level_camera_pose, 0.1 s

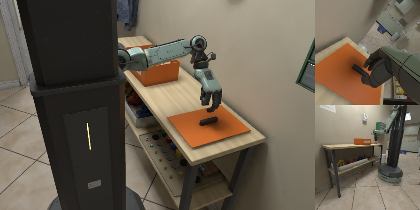R 257 577 895, -2 100 0, 47 1 -88, 29, tips 20 32 149, 31 80 150, 9 80 150, -13 48 79. Base. Camera 1471, 3 55 83, 100 -6 0
R564644474498600500547501412029t500500500i500500500m500500500r500500500 B500500500

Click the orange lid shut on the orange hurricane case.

R567650469500600500543500410029
